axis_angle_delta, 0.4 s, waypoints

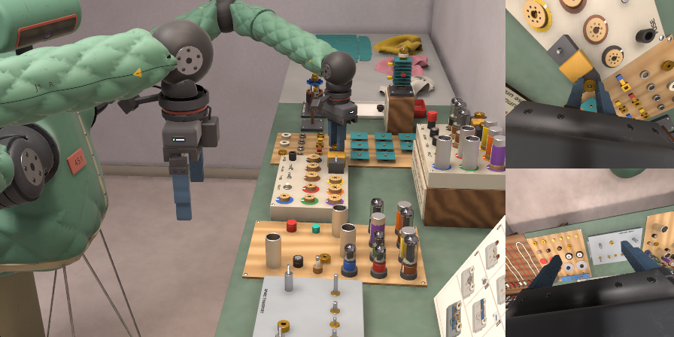R 508 -539 347, 0 0 -100, 0 100 0, 110. L 757 264 83, 0 0 -100, -58 81 0, 23. Base. Camera 676 -1408 793, -8 90 -42, 100 7 -3

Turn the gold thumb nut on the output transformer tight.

right position: 0.0 0.0 0.0
left position: 0.0 0.0 0.1; rotation: 0.00 0.00 -1.00 50.6; gripper: 0.0
base: 0.0 0.0 0.0
